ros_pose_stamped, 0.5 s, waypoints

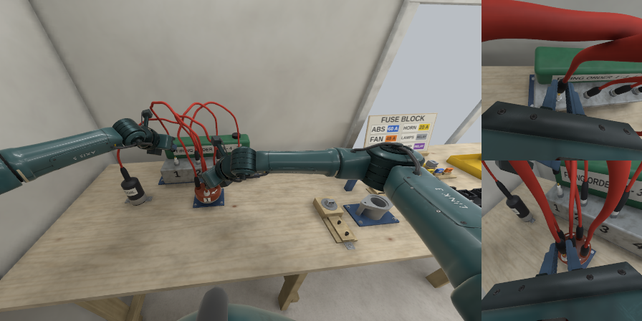R 540 52 143, 55 53 -64, 70 -72 0, 17. L 703 191 179, 74 -20 -64, -28 -96 -1, 17. Base. Camera 116 -12 502, 81 -11 -58, -13 -99 0
right_pose: {position: {x: 0.5396, y: 0.0516, z: 0.1426}, orientation: {x: -0.840, y: -0.341, z: -0.391, w: 0.159}}
right_gripper: {position: 0.0169}
left_pose: {position: {x: 0.7029, y: 0.1913, z: 0.1789}, orientation: {x: 0.897, y: -0.130, z: 0.419, w: 0.053}}
left_gripper: {position: 0.0169}
base: {forward: 0.0000, left: 0.0000, turn_left: 0.000}

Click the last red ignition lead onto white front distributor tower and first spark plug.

right_pose: {position: {x: 0.5342, y: 0.0519, z: 0.1178}, orientation: {x: -0.840, y: -0.341, z: -0.391, w: 0.159}}
right_gripper: {position: 0.0000}
left_pose: {position: {x: 0.6991, y: 0.1900, z: 0.1541}, orientation: {x: 0.897, y: -0.130, z: 0.418, w: 0.052}}
left_gripper: {position: 0.0000}
base: {forward: -0.0001, left: 0.0000, turn_left: 0.000}
